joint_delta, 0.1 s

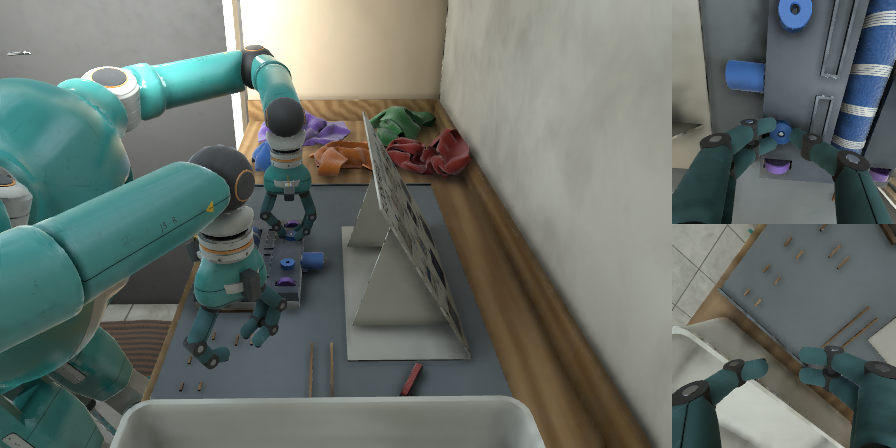R joints 96 96 -60 131 104 -89 14, 378 -281 133, 0 0 -100, 69 73 0, 29, tips 0 -24 130, 12 22 130, -12 22 131. L joints 102 66 -73 123 -89 85 -98, 416 144 61, -1 -1 -100, -100 -5 1, 13, tips 0 15 144, 12 -16 146, -12 -15 146. Torso joints 401. Base. Camera 490 -807 606, 2 87 -49, 100 -2 0

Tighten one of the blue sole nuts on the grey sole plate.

R500500500500500500500501t500500500i500500500m500501500 L501501501499502501494487t500501500i500499500m500499500 B500500500
